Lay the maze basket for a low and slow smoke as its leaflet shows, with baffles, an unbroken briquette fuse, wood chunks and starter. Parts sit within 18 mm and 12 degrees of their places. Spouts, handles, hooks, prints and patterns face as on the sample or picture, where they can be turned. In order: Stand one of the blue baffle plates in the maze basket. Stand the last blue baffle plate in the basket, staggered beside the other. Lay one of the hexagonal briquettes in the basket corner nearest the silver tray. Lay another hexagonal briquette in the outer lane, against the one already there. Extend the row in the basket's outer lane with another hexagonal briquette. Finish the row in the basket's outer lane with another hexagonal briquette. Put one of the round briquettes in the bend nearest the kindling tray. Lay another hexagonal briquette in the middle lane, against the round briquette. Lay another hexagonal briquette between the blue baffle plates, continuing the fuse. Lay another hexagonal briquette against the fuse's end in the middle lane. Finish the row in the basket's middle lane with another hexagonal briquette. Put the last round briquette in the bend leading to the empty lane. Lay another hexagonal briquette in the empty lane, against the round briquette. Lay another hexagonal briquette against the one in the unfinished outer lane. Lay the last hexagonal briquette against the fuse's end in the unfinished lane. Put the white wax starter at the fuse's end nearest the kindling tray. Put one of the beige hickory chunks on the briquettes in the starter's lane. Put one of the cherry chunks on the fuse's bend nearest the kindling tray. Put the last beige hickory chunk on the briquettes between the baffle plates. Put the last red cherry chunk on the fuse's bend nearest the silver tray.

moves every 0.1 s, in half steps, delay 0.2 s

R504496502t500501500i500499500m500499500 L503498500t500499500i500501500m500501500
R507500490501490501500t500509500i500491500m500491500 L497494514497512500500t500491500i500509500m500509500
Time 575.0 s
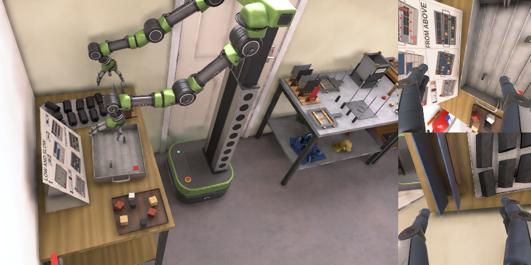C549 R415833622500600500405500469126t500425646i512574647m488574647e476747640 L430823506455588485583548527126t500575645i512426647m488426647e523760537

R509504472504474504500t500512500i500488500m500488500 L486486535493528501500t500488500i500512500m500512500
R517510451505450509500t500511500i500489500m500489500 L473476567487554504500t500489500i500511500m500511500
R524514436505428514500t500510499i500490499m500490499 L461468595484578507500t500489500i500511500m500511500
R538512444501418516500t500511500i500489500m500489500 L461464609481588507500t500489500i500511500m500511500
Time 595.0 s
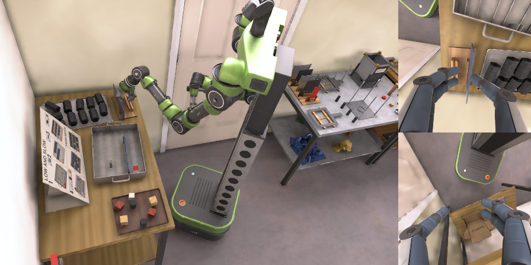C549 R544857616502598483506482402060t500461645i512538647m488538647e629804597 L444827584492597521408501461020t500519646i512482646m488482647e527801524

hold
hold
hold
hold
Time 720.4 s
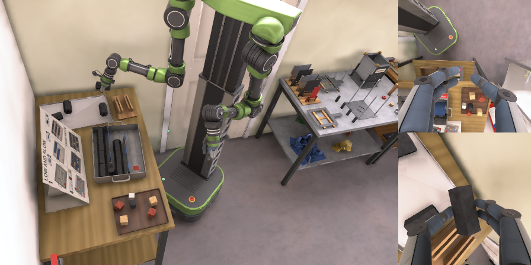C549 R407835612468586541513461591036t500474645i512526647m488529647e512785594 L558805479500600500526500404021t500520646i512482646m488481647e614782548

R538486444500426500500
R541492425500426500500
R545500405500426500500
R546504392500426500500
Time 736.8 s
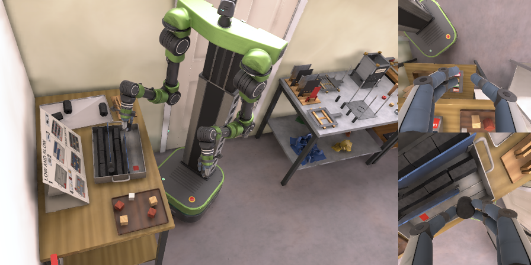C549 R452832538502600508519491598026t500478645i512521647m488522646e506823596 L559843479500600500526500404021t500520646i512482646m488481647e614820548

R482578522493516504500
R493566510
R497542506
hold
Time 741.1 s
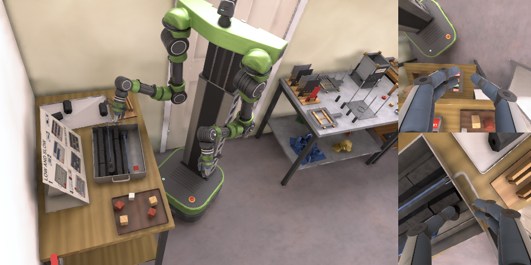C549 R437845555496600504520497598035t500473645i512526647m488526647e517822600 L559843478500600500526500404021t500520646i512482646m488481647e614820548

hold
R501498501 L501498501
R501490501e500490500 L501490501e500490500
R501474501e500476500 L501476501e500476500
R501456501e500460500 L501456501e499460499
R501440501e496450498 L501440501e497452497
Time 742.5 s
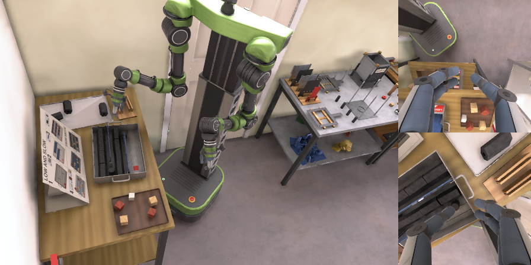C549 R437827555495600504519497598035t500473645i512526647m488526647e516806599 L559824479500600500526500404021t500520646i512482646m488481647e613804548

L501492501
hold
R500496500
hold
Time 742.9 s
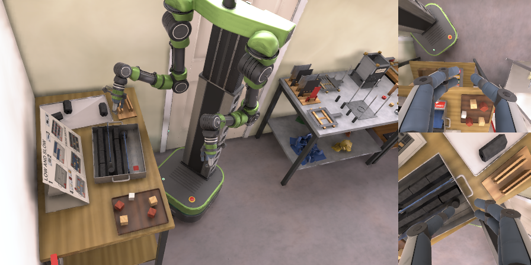C549 R437823555496600504519497598035t500473645i512526647m488526647e517800600 L559820479500600500526500404021t500520646i512482646m488481647e614797548

hold
R487508521503492503500t500497500i500502499m500502500
R471520542503484506500t500489500i500510499m500511500
R447536572505470509500t500481501i500519500m500519500
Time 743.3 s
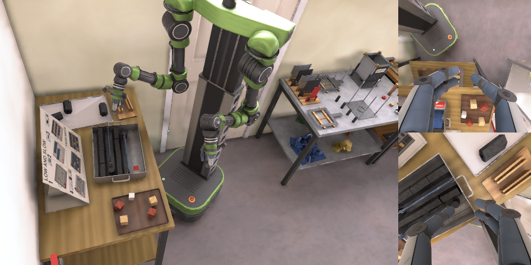C549 R437822555495600504519497598035t500473645i512526647m488526647e517800600 L559820479500600500526500404021t500520646i512482646m488481647e614797548

R430548594508462512500t500475500i500525500m500525500
R417556613508456514500t500480500i500520500m500520500
R412560620508452517500
R414562618507452516500
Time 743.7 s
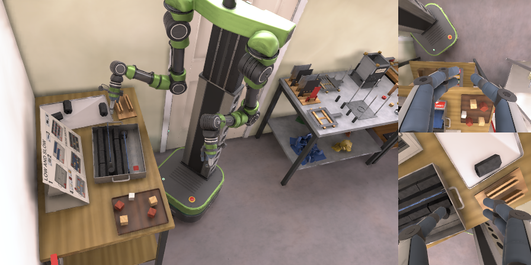C549 R428828567490599506503494600076t500452646i512546647m488546647e515800597 L559820479500600500526500404021t500520646i512482646m488481647e614797548

R421564608507456516500
R443562582504468513500i500501500
R465558553503480509500
R484540526
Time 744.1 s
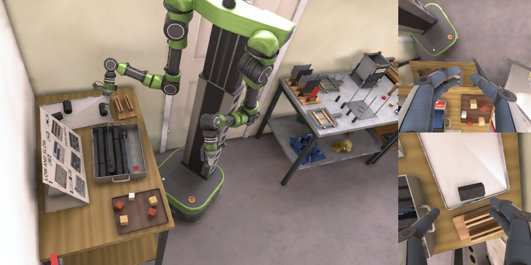C549 R414839585480598506478490597092t500445646i512553647m488554647e506801595 L559820479500600500526500404021t500520646i512482646m488481647e614797548

hold
R500506503501498501500
hold
hold
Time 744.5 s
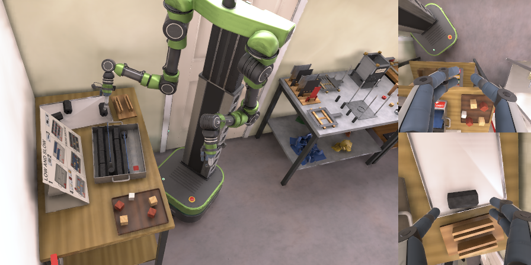C549 R410845590477597505473489595092t500445646i512554647m488554647e503801595 L559820479500600500526500404021t500520646i512482646m488481647e614797548

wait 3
R503498500
hold
hold
R497522500
R492544500
R490562501
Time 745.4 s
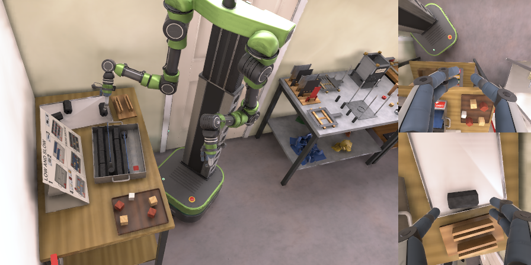C549 R410845590477597505472488595092t500444646i512554647m488554647e504801595 L559820479500600500526500404021t500520646i512482646m488481647e614797548

R490568501
R494566503
R499556501
R501538501
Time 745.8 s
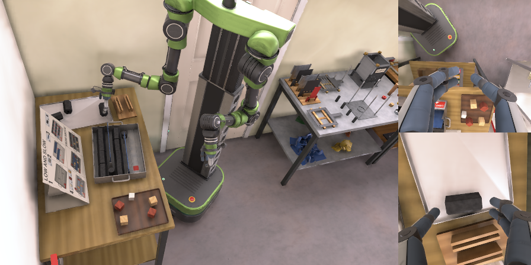C549 R409854590477597505472488595092t500444646i512554647m488554647e503801595 L559820479500600500526500404021t500520646i512482646m488481647e614797548

hold
hold
hold
hold
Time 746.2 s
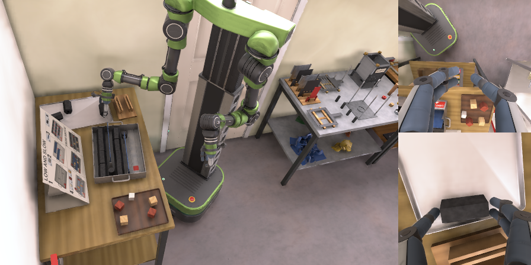C549 R408861590477597505472488595092t500444646i512554647m488554647e502801595 L559820479500600500526500404021t500520646i512482646m488481647e614797548

Rt500504500i500496500m500497500
Rm500496500
Rt500505500i500495500
Rt500505500i500495500m500496500
Rt500505500i500495500m500496500
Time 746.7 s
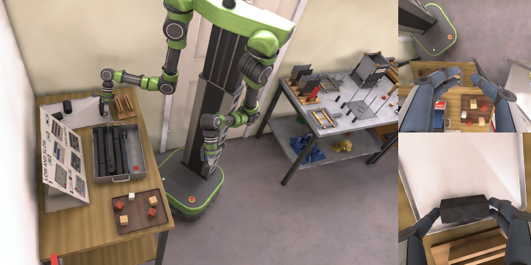C549 R408862590477597505472488595086t500448646i512551647m488551647e502801595 L559820479500600500526500404021t500520646i512482646m488481647e614797548

Rt500505500i500495500m500496500
Rt500505500i500495500m500496500
Rt500499500i500501500m500496500
Rt500501500i500499500m500500499
Rt500509500i500493500m500495500
Rt500518498i500487499m500489499
Rt500522497i500483499m500484499
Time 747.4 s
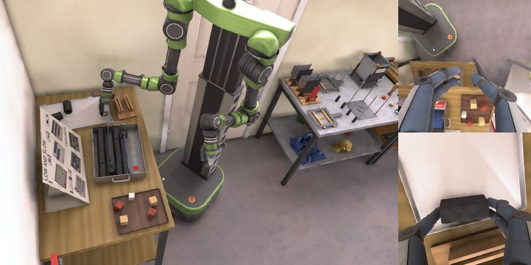C549 R408862590477597505472488595078t500452646i512547647m488546647e502801595 L559820479500600500526500404021t500520646i512482646m488481647e614797548

R501494501
R501474501t500521497i500481498m500482498
R504446499501500501500
R514416486507502502500
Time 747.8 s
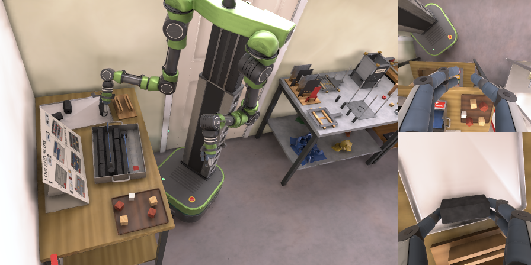C549 R408861590477597505472488595074t500455645i512546647m488546647e502801595 L559820479500600500526500404021t500520646i512482646m488481647e614797548

R532394470513504505500
R558392445522508506500
R581402423528510509500
R598424406527510508500
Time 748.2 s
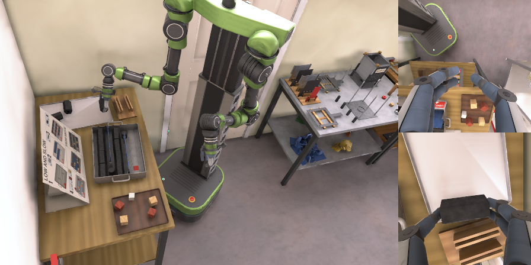C549 R411848587475596510474484595074t500455645i512546647m488546646e505801595 L558820479500600500526500404021t500520646i512482646m488481647e614797548

R609446397520508506500
R614468394510506504500
R616484392501504501500
R616494392494504500500
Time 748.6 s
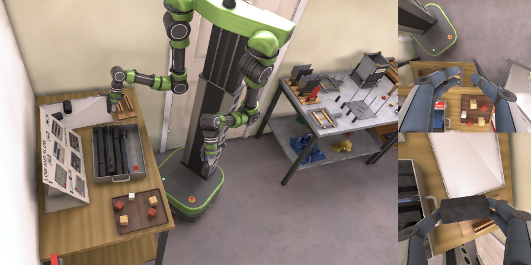C549 R426836572472593525480469593074t500455645i512546647m488546646e517800598 L559820478500600500526500404021t500520646i512482646m488481647e614797548

R614498394487502495500
R611502399476498492500
R601510409469496491500
R578534431470496492500
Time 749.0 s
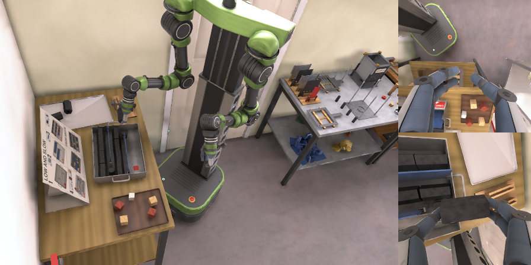C549 R442835557472593524482470594074t500455645i512546647m488546646e523798608 L559820479500600500526500404021t500520646i512482646m488481647e614797548

R553560455478498494500
R527574477
R512570489
R503548497496500498500
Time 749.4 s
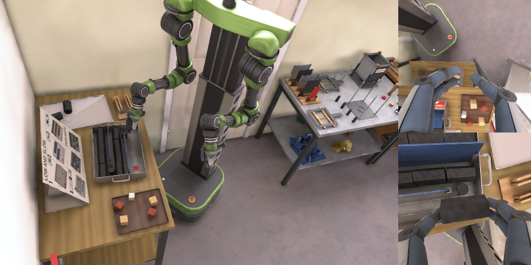C549 R457841543476597509479485597074t500455645i512546647m488546646e526796617 L559820479500600500526500404021t500520646i512482646m488481647e614797548

hold
R501508501
hold
hold
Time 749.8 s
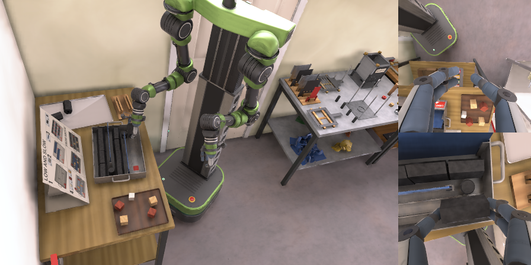C549 R458849542477597507479488597074t500455645i512546647m488546646e527795618 L559820479500600500526500404021t500520646i512482646m488481647e614797548

hold
R501514501500498500500
R503530503
R503546503
R501552501
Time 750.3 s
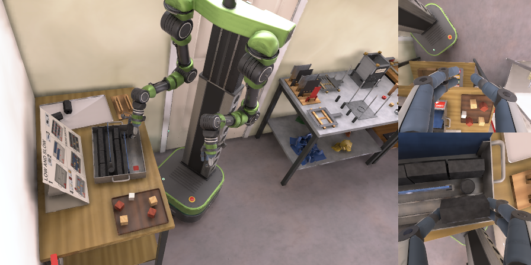C549 R458849542477597507479488597074t500455645i512546647m488546646e527795618 L559820479500600500526500404021t500520646i512482646m488481647e614797548

R501552501
R501546501
R501532501
hold
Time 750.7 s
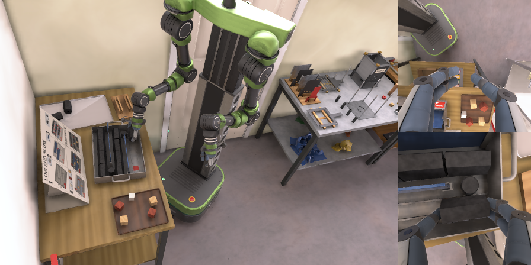C549 R458858543477597507478488597074t500455645i512546647m488546646e527795618 L559820479500600500526500404021t500520646i512482646m488481647e614797548

hold
hold
hold
hold
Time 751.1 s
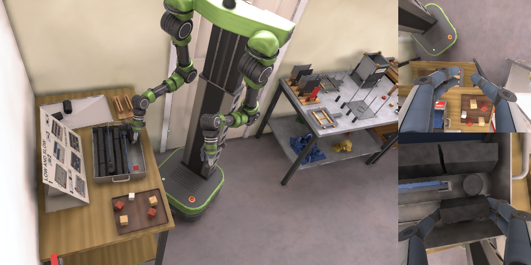C549 R458862543477597507478488597074t500455645i512546647m488546646e527795618 L559820479500600500526500404021t500520646i512482646m488481647e614797548

hold
R501500501
R501502501
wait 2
Rt500516498i500486499m500487499
Rt500505500i500495500m500496500
Rt500499500i500501500m500501500
Rt500498500i500502500m500502500
Rt500497500i500503500m500503500
Rt500496500i500504500m500504500
hold
Rt500497500i500501500m500501500
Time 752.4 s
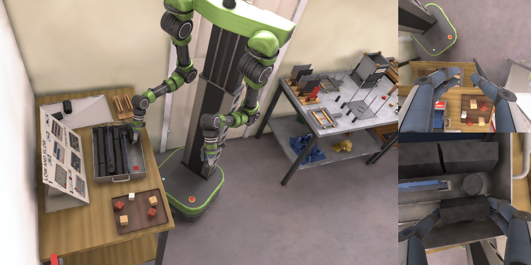C549 R458862543477597507478488597078t500453645i512548646m488548646e527795618 L559820479500600500526500404021t500520646i512482646m488481647e614797548

R500498500501500501500
R501490499508502503500
R503482497518504505500
R504472496528506506500
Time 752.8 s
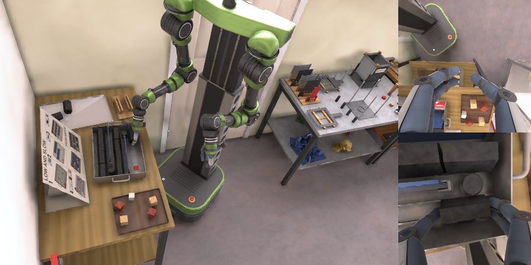C549 R458862543476597507478487597085t500449645i512551646m488551646e527795618 L559820479500600500526500404021t500520646i512482646m488481647e614797548

R504466496532506508500
R501470507530506508500
R497478520521504505500
R495488532
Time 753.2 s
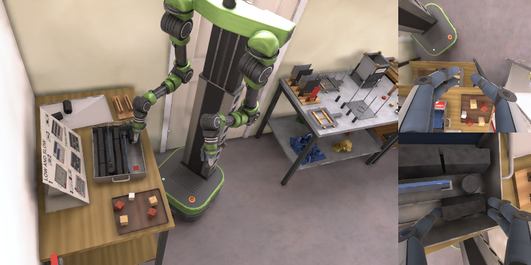C549 R459858543473594522481472594085t500448645i512550646m488550646e521796617 L559820479500600500526500404021t500520646i512482646m488481647e614797548

R493494537504502502500
R495498530t500501501
R497498517
hold
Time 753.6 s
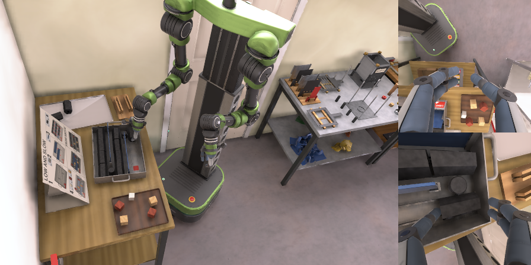C549 R458856547472592529483466592086t500448645i512550646m488550646e521797617 L559820478500600500526500404021t500520646i512482646m488481647e614797548

hold
Rt500501500
hold
R501488499t500496500i500504500m500504500
R503466494
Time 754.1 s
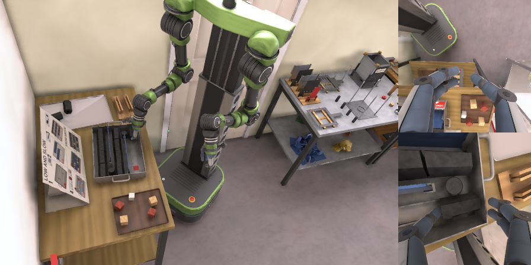C549 R457856548472592529484466593085t500448646i512550646m488550646e522796618 L559820478500600500526500404021t500520646i512482646m488481647e614797548

R499438493
R494412497
R471412511493498498500
R437430527482494495500
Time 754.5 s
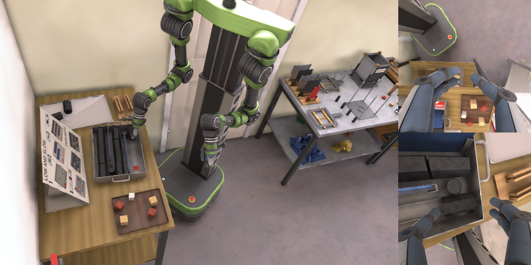C549 R457850548472592529484466593092t500445646i512554647m488554646e521796617 L559820479500600500526500404021t500520646i512482646m488481647e614797548

R401456544473492492500
R373478555466490491500
R356490563468488492500
R347496566472490494500
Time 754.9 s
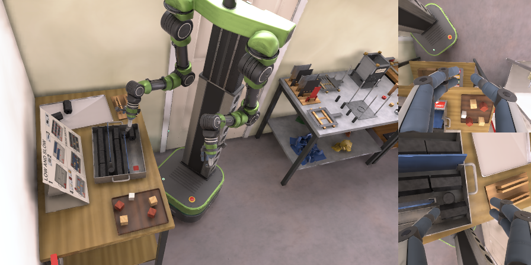C549 R447839552475595519480476595092t500445646i512554647m488554646e524797612 L559820479500600500526500404021t500520646i512482646m488481647e614797548

R344496568477490497500
R344498568483492497500
R346498567486492497500
R346498567489494497500
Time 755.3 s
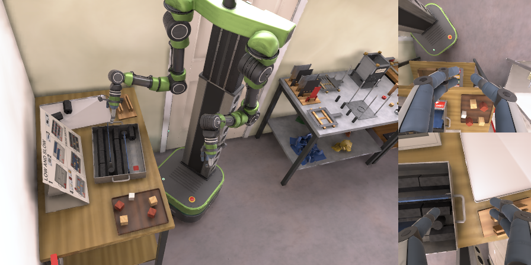C549 R422838561478598502473492596092t500445646i512554647m488554646e515800598 L559820478500600500526500404021t500520646i512482646m488481647e614797548

R348498567493494498500
R348498567
R348500564501496501500
R350502563506498503500
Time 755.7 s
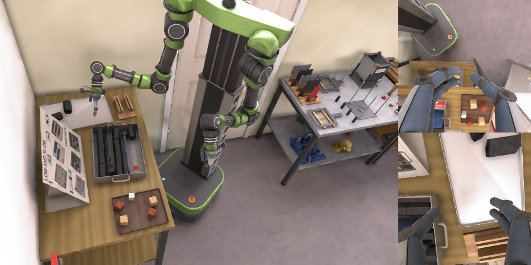C549 R397839572480598495469499595092t500445646i512554647m488554646e491800594 L559820479500600500526500404021t500520646i512482646m488481647e614797548

R354506562511498506500
R360510559515500507500
R384520550517500506500
R419532533514500506500
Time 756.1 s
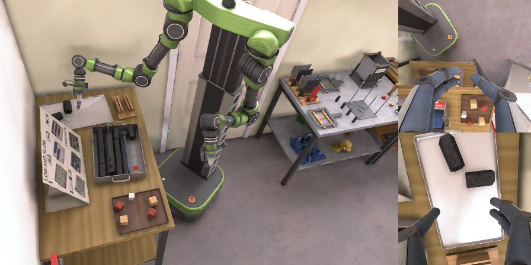C549 R372840582479598497468496595092t500445646i512554647m488554646e467793596 L558820479500600500526500404021t500520646i512482646m488481647e614797548

R457536519
R483524508
hold
hold
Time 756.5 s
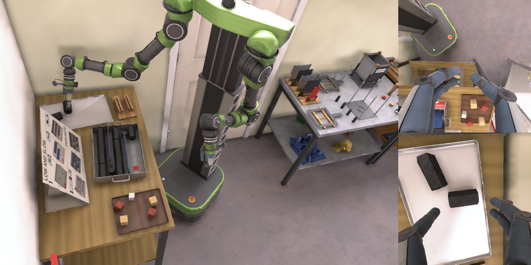C549 R358845587477597504468488594092t500445646i512554647m488554646e452785598 L558820479500600500526500404021t500520646i512482646m488481647e614797548

hold
hold
hold
hold
hold
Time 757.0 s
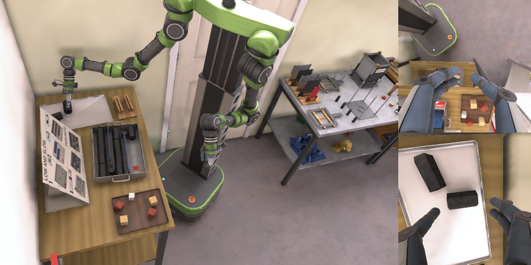C549 R358846588476597505468488594092t500445646i512554647m488554646e452784598 L558820479500600500526500404021t500520646i512482646m488481647e614797548

R504496499
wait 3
R497518500
R492540500
R490560501
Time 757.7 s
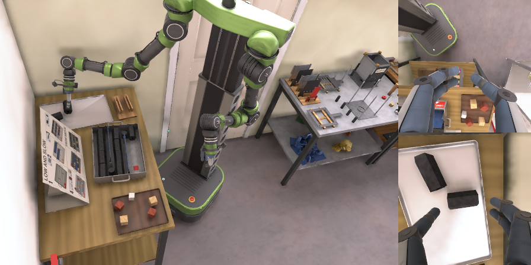C549 R358846587476597505468488594092t500445646i512554647m488554646e452784597 L558820479500600500526500404021t500520646i512482646m488481647e614797548

R493566501
R496562501
R500554500
R501536501
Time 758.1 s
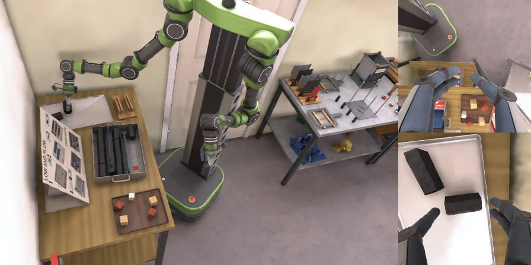C549 R356854587477597505468488594092t500445646i512554647m488554646e449782598 L558820479500600500526500404021t500520646i512482646m488481647e614797548

hold
hold
hold
hold
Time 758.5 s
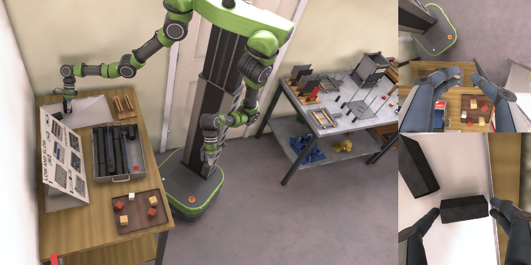C549 R356861587476597505468488594092t500445646i512554647m488554646e446780598 L558820479500600500526500404021t500520646i512482646m488481647e614797548

Rt500503499i500496500m500495500
Rt500504499i500495500m500494500
Rt500504500i500495500
Rt500506500i500495500m500494500
Rt500506500i500495500m500494500
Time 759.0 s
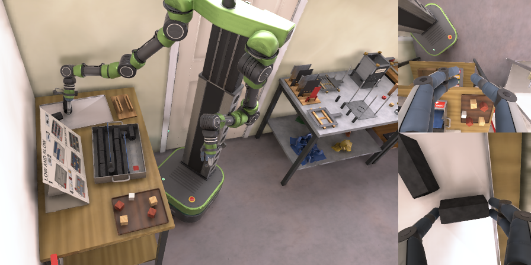C549 R356862587476597505468488594087t500447645i512552646m488551646e446780598 L558820479500600500526500404021t500520646i512482646m488481647e614797548

Rt500505500i500495500
Rt500501500i500495500m500499500
Rt500501500i500499500
Rt500509500i500494500m500493500
Rt500518499i500489500m500487500
R503492500t500523497i500484499m500483499
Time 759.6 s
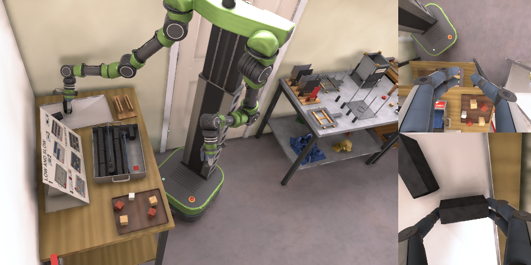C549 R356862587476597505468488594076t500453645i512546646m488545646e446780598 L558820479500600500526500404021t500520646i512482646m488481647e614797548

R503468500i500484499
R506440497t500522497i500482498m500482498
R527414485m500481498
R553400469500502500500
R589406448
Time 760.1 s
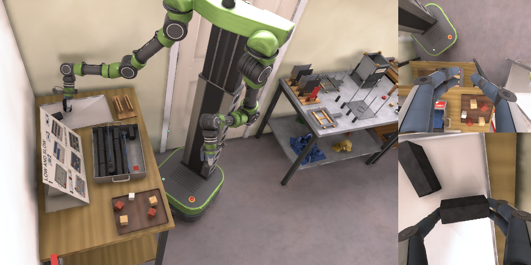C549 R356856587476597505468488594074t500455645i512545647m488545646e448781598 L558820479500600500526500404021t500520646i512482646m488481647e614797548

R618416432500504500500
R638432421500504500500
R646446416500504500500
R651460412500504500500
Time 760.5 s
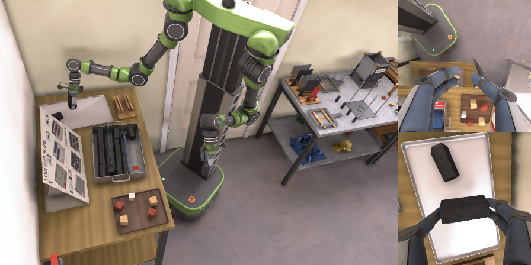C549 R370842579476597505470488594074t500455645i512545646m488545646e462790595 L558820479500600500526500404021t500520646i512482646m488481647e614797548

R652474410500504500500
R652484410499506499500
R654492409
R655496410499504499500
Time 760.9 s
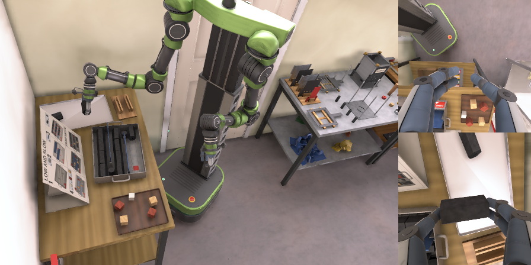C549 R394836564476597506472487595074t500455645i512545646m488545646e483798592 L558820479500600500526500404021t500520646i512482646m488481647e614797548

R655498410500504500500
R654498412500504500500
R652498410499504499500
R651498412499504499500
